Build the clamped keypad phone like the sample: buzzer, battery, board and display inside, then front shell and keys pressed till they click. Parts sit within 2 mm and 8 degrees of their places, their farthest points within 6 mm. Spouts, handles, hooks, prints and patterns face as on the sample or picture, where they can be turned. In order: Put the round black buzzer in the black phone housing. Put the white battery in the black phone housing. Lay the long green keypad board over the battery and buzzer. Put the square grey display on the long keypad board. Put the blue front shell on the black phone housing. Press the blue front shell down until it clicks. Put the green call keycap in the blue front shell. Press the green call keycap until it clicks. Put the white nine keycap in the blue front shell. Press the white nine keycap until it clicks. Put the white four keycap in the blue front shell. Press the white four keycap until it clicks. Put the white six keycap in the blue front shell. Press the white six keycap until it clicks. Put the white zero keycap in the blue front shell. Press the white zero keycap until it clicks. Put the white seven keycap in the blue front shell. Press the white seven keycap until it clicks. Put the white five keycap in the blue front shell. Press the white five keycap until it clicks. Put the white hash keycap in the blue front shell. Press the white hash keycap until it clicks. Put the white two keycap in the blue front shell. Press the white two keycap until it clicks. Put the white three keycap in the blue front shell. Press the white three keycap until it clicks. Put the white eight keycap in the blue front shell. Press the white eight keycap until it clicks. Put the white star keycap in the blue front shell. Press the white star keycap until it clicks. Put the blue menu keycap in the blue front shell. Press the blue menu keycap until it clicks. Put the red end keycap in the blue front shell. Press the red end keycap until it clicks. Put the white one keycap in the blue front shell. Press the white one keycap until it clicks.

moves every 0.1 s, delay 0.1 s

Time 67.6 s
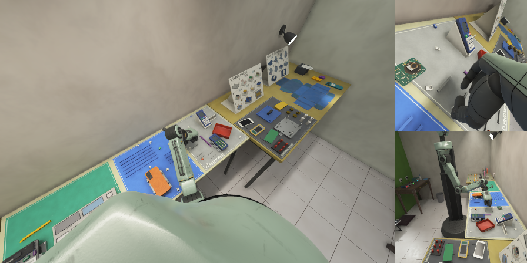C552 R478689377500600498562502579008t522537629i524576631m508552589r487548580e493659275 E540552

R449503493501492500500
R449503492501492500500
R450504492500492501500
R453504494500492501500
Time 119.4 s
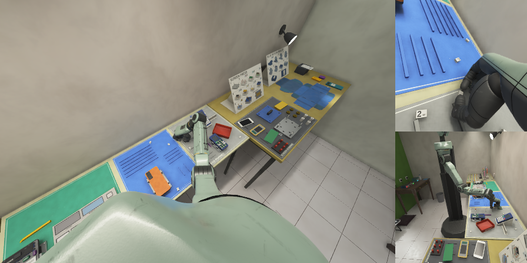C552 R470700387500600500401500516004t522540629i524572631m508552590r486548580e505646302 E540552

Rt500503500i500495500
Rt500500499i500498499r500500499
Rt500502498i500497498m500500497r500500497
Rt501504497i501496497m500500496r500500496
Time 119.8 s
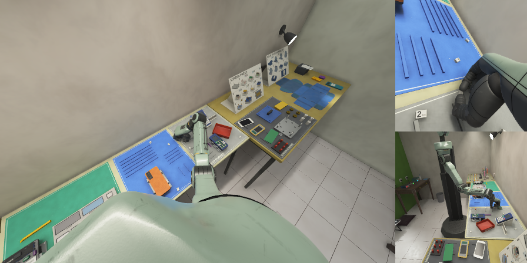C552 R470700387500600500401500516002t522540629i524569631m508552589r486548579e505646302 E540552

Rt501505498i501495498m500500496
Rm500500496r500500496
R500499500t500505498m500500496
R500496500m500500496r500500497
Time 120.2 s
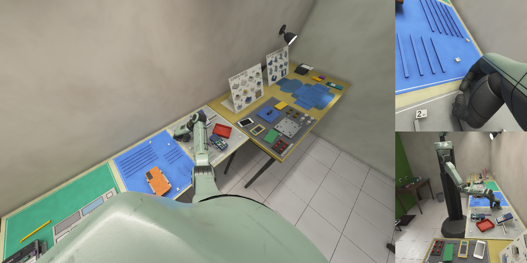C552 R470700387500600500401500516002t523540629i525569631m508553583r486548574e505646302 E540552

R501493500500501500500m500500496r500501497
R505492499500504500500
R509492497500508500500m500500497r500501497
R514491496500513500500m500500497r500501497
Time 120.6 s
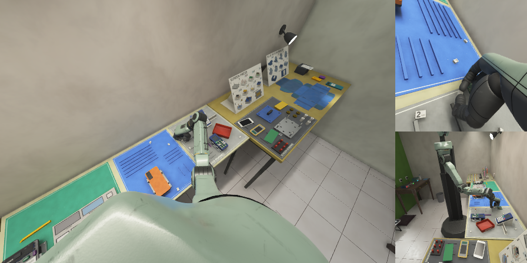C552 R472697387500600500402500520002t522540629i525569631m508553579r486549571e506647299 E540552

R518491496500517500500
R520493495500519500500m500501498r500501498
R520494495500519500500
R520496496500519500500
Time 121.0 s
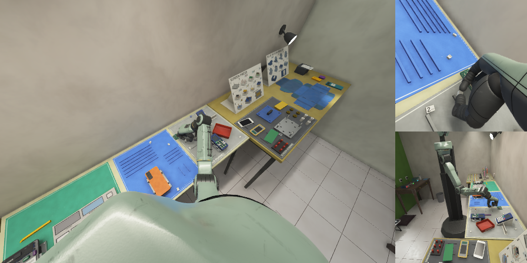C552 R479693385500600500411500545002t522540629i525569631m508553576r486551568e508653291 E540552

R520497496500518500500
R520497496500518500500
R520497495500519500500
R520497495500519499500
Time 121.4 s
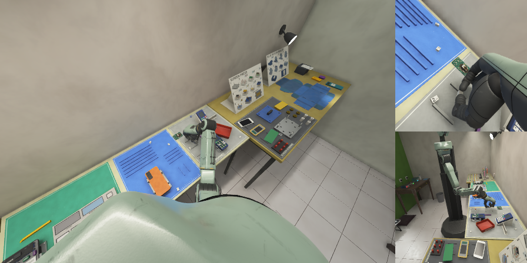C552 R488691383499600500427499568002t522540629i525569631m508554576r486551568e510657282 E540552

R520497495500519499500
R520497495500519500500
R520497495500518500500
R520497496500518499500
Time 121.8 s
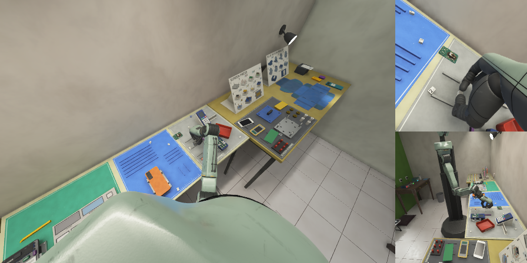C552 R497690381499600500450500587002t522540629i525569631m508554576r486551568e510660275 E540552

R520498496500519499500
R520497496500519500500
R520497495499518500500
R520497495500519499500
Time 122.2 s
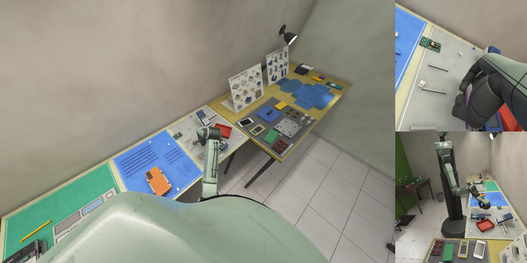C552 R506689379499600500477500597002t522540629i525569631m508554576r486551568e510661270 E540552

R520497495500519499500
R519497495500518500500
R520497496500518499500
R520497496500519499500
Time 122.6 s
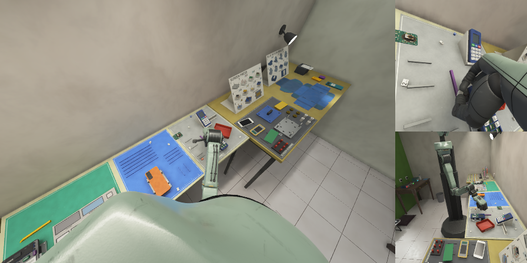C552 R515687377499600500505500600002t522540629i525569631m508554576r486551568e510662267 E540552

R520497495499519500500
R520497495499519500500
R520497495500519499500
R520497495500519499500
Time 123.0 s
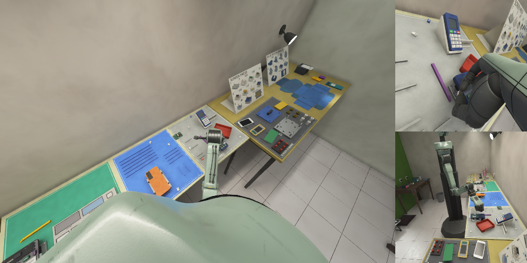C552 R524686375499600500534500594002t522540629i525569631m508554576r486551568e510663267 E540552

R520497495500519499500
R520497496500518499500
R519498496499518500500
R519500496499519500500
